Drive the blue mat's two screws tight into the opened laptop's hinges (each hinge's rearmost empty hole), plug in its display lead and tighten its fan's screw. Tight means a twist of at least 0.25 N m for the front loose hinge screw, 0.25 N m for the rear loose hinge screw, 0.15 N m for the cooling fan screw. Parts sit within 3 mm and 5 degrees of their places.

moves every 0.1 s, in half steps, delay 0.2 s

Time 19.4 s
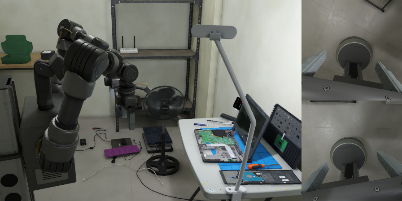C521 R476631516500600500533500405110e453550452 L456631577500600500533500406110e399551615

hold
R500498500 L500498500
R500490500e500490500 L500490500e500490500
R500480500e500480500 L500480500e500480500
R500470500e502468500 L500470500e500468500
R498462500e502462500 L498462500e500462500
R500454500e498456500 L500454500e498456500
R500446500e494454498 L500446500e496454496
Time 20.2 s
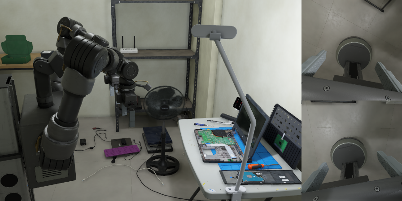C521 R476626516500600500533500405110e453544452 L456626577500600500533500406110e399545615

R500446500e494454500 L500446500e496454496
R500452500e498456500 L498452498e498456498
R500456500e500456500 L500456500e500456500
R500458500e500456500 L500458500e502456500
R500456500e500454500 L502456500e502456500
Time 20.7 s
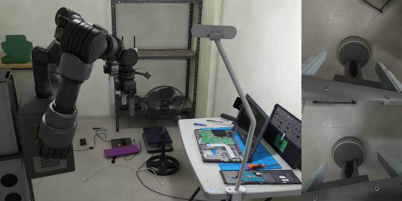C521 R476613516500600500533500405110e452533452 L456613577500600500533500406110e398533615

R500458500e502456500 L500458500e502456502
R500456500e500456500 L500456500e500456500
R500456500e500456500 L500456500e500456500
R500454500e500456500 L500454500e500456500
R500456500e502456500 L500456500e500456500
